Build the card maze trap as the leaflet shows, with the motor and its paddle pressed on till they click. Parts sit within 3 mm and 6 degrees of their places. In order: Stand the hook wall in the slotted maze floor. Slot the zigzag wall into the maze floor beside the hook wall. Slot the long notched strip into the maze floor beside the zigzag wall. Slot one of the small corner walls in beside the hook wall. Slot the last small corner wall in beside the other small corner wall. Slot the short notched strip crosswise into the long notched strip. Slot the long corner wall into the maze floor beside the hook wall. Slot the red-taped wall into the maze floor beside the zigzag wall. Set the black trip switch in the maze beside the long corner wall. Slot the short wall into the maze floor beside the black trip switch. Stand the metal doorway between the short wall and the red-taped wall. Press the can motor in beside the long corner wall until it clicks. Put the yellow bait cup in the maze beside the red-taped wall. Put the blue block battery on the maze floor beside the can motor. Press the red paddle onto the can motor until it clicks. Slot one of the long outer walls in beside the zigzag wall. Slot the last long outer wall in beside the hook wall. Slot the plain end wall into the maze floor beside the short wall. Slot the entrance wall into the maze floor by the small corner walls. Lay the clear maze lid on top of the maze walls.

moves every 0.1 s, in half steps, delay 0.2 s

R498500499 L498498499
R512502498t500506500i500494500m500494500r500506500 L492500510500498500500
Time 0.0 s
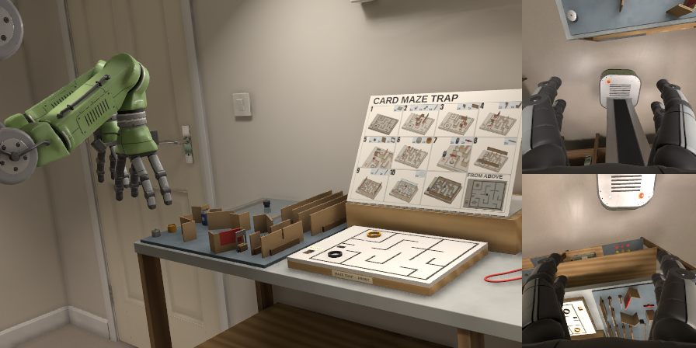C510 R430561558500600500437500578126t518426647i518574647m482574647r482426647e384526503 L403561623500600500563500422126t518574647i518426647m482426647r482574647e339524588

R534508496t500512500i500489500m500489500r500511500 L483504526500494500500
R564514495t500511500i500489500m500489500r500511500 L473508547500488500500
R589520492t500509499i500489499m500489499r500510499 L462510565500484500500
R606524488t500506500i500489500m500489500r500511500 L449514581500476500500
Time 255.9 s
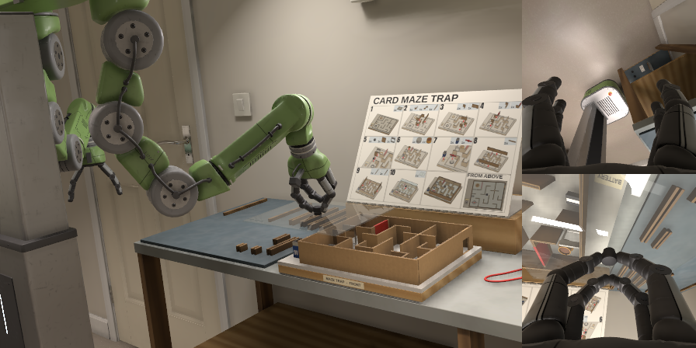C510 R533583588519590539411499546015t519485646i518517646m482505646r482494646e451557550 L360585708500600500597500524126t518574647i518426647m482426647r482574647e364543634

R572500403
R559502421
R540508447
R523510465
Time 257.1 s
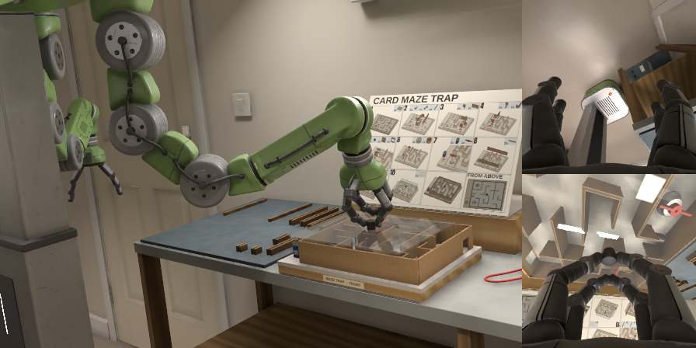C510 R551586564520590538411500546015t519485646i518517646m482505646r482494646e466554545 L360585708500600500597500524126t518574647i518426647m482426647r482574647e364543634

R495498501
hold
hold
hold
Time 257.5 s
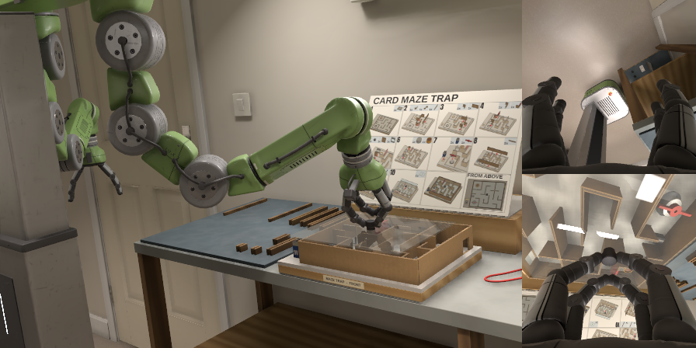C510 R551586564520590538411500546015t519485646i518517646m482505646r482494646e466554545 L360585708500600500597500524126t518574647i518426647m482426647r482574647e364543634

R501498498
R505498499
R508498498500498500500
R509498496t500512495i500481492
R511498497
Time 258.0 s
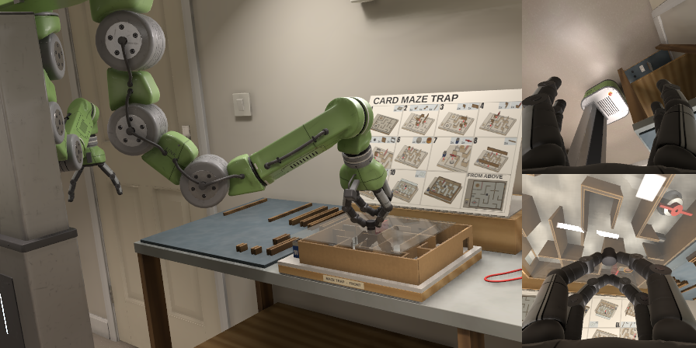C510 R552586564519590538411500546015t519485646i518517646m482505646r482494646e467553545 L360585708500600500597500524126t518574647i518426647m482426647r482574647e364543634

R511498497502500501500
R510498499
R509498496
R509500496500498500500
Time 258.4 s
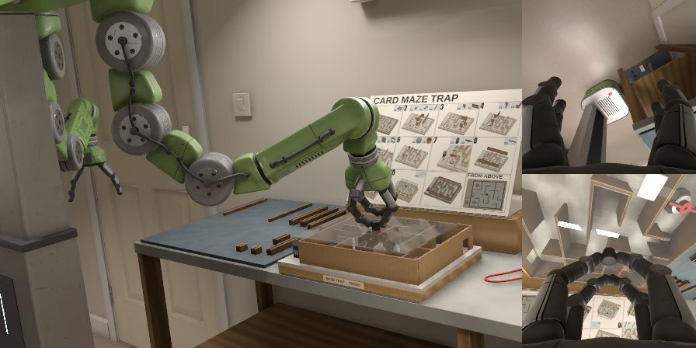C510 R555586564518590539411499545015t519485646i518516646m482505646r482494646e470553545 L360585708500600500597500524126t518574647i518426647m482426647r482574647e364543634

R509498496
R510498499
R505500499499500502500
R503502499
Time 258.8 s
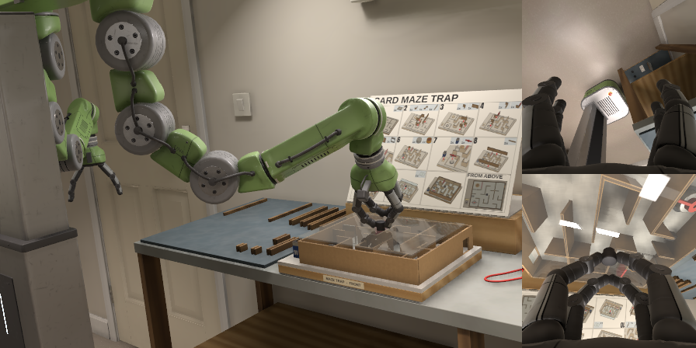C510 R557587564518590539410499544015t519485646i518516646m482505646r482494646e472552544 L360585708500600500597500524126t518574647i518426647m482426647r482574647e364543634

R500502500499500502500
R500500500
R501498498
R503498499
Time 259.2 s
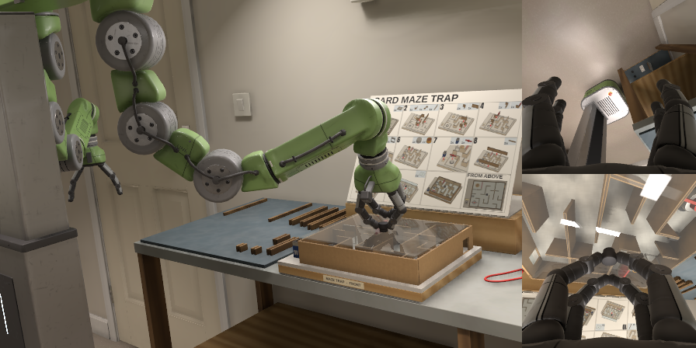C510 R558588564517591539410498544015t519485646i518516646m482505646r482494646e474551544 L360585708500600500597500524126t518574647i518426647m482426647r482574647e364543634

R501498498
R498500499501500498500
R497502498500500496500
R496502500500500496500
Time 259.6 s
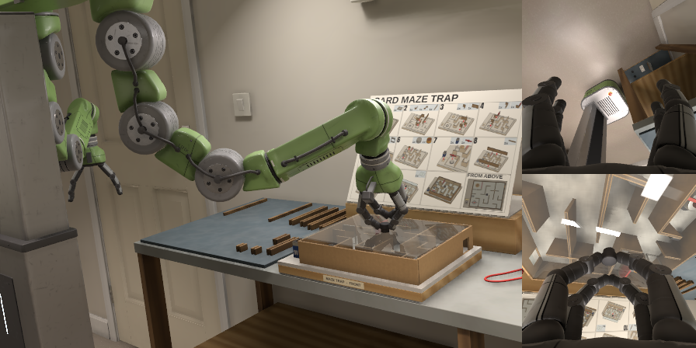C510 R559588564517591539410498544015t519485646i518516646m482505646r482494646e474551544 L360585708500600500597500524126t518574647i518426647m482426647r482574647e364543634

R496502500
R497500498501500498500
R497500498
R497502498
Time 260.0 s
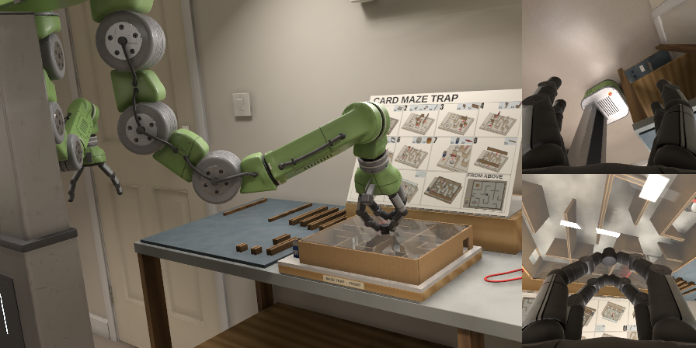C510 R558589564519590539410500544015t519485646i518516646m482505646r482494646e472552544 L360585708500600500597500524126t518574647i518426647m482426647r482574647e364543634

hold
R498500499
hold
hold
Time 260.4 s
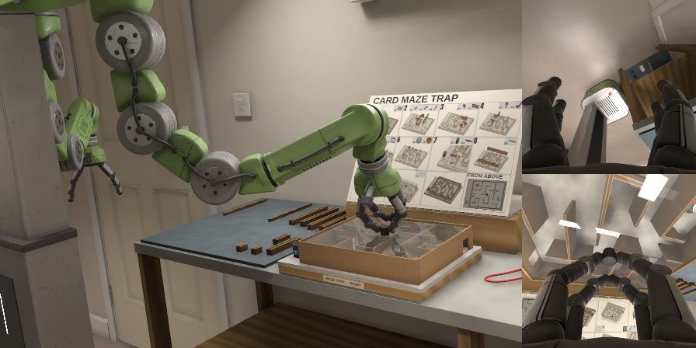C510 R558589564519590539410500544015t519485646i518516646m482505646r482494646e472553544 L360585708500600500597500524126t518574647i518426647m482426647r482574647e364543634

R498502499t500508497i501487495m500487494r500513494
Rt500502499i500497499m500497499r500503499
Rt500499500i500501500m500501500r500499500
Rt500499500i500501500m500501500r500499500
Rt500498500i500502500m500502499r500498499
Rt500498500i500502500r500498500
Rt500493500i500507500m500509500r500491500
Rt500487500i500512500m500519500r500482500
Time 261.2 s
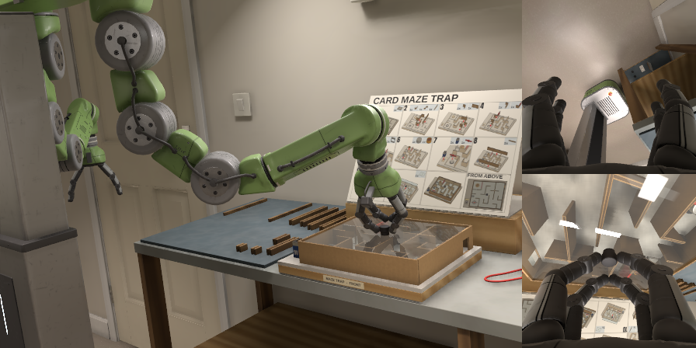C510 R558590564519590539410500544021t519482646i518519646m482507646r482492646e472553544 L360585708500600500597500524126t518574647i518426647m482426647r482574647e364543634

Rt500486500i500514500m500521500r500480500
Rt500492500m500516500
Rt500498500i500505500
Rt500501500i500500501
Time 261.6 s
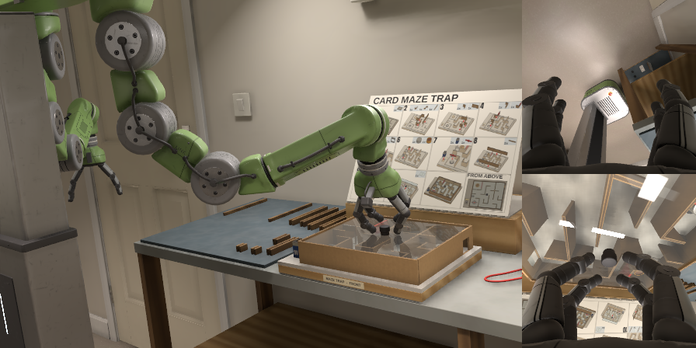C510 R558590564519590539410500544046t519469646i518531646m482525646r482475647e472553544 L360585708500600500597500524126t518574647i518426647m482426647r482574647e364543634

R498490499i500497500
R498470499r500499500
R499448495
R498426480
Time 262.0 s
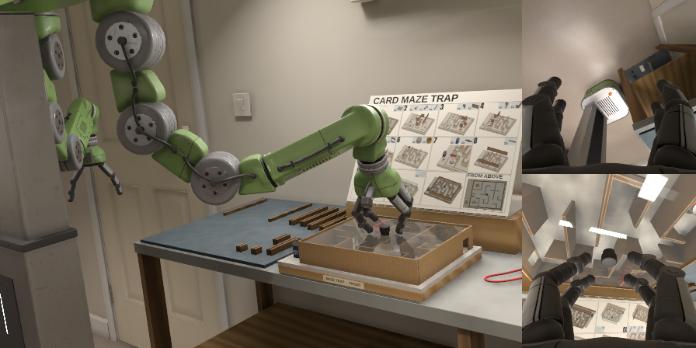C510 R558589564519590539410500544047t519469646i518532647m482530646r482470647e472552544 L360585708500600500597500524126t518574647i518426647m482426647r482574647e364543634

R498418460
R497438425
R498464395
R497484381
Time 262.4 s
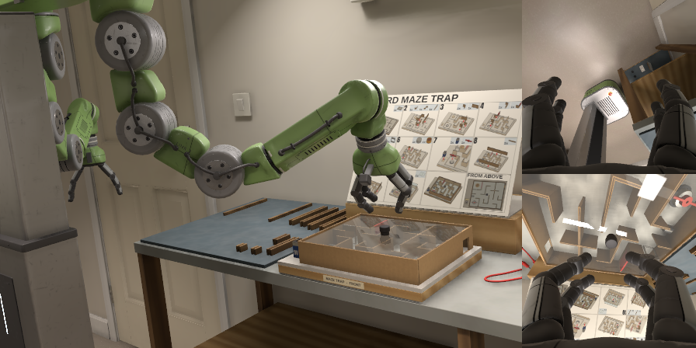C510 R558574558520590539410500544046t519469646i518531646m482530646r482470647e476547541 L360585708500600500597500524126t518574647i518426647m482426647r482574647e364543634

R498492379
R497494388
R496494403
R495494428
